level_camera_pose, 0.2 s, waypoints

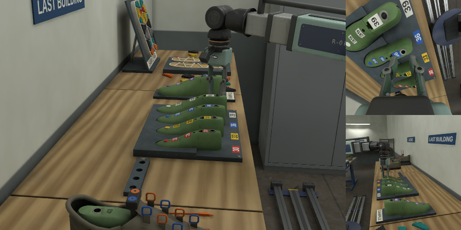R 147 384 1327, 0 100 0, 87 -1 -50, 28. Camera 517, 1 34 94, 100 -2 0
R537596582500600500587499450028

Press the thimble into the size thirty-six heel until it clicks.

R537578582500600499586500450079
